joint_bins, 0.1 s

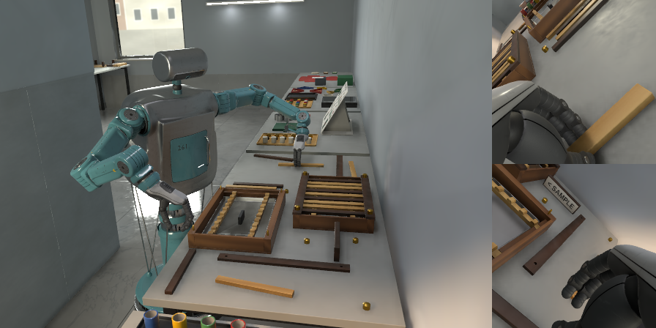R joints 61 58 -26 79 79 -79 -26, 583 -428 138, 0 0 -100, 85 52 0, 26, tips 15 26 124, 24 68 125, 6 67 125. L joints 103 102 -114 94 128 -59 -86, 341 505 15, 0 0 -100, -50 86 0, 17, tips 15 -31 124, 24 -63 125, 7 -63 126. Torso joints 231. Base. Camera 1465 -1082 686, -64 69 -33, 74 67 -4

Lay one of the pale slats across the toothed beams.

128 128 128 128 128 128 128 70 128 128 128 128 128 128 128 128 128 128 129 130 129 127 126 130 7 128 128 128 128 128 128 128 128 128 128 128 128 128
